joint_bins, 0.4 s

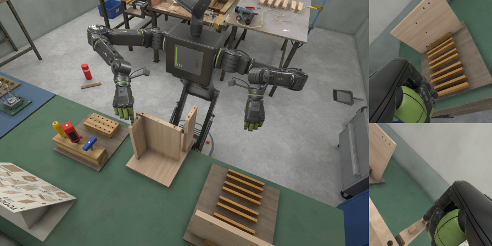R joints 107 41 -99 104 66 -39 50, 561 -46 1111, 27 27 -92, 79 48 37, 0, tips 21 44 81, 17 49 125, 6 44 74, -10 40 67, -22 39 60. L joints 109 93 -82 131 74 -92 49, 358 402 1091, -2 10 -100, -96 -26 0, 0, tips 21 -44 81, 18 -47 124, 6 -43 74, -9 -40 66, -22 -39 60. Torso joints 418. Base. Camera 990 356 1778, -60 -23 -77, -42 91 6

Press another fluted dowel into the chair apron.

147 126 130 121 158 120 112 0 128 128 128 128 127 128 128 128 128 128 128 128 128 128 128 129 129 129 129 129 127 128 0 128 128 128 128 128 128 128 128 128 128 128 128 128 128 128 127 128 128 128
